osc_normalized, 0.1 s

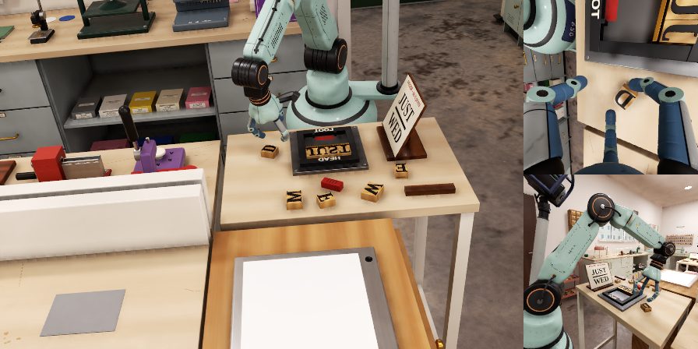R 367 -103 76, -41 10 -91, 88 -21 -42, 66, tips 0 -46 146, 33 19 146, -33 19 146. Base. Camera 1793 238 904, -80 -22 -55, -20 97 -10

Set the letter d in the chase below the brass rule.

[0.001, -0.005, 0.001, 0.005, 0.009, 0.000, 0.07, 0.000, 0.000, 0.000, 0.000, 0.000, 0.000, 0.000, 0.000, 0.000, 0.000, 0.000, 0.000]
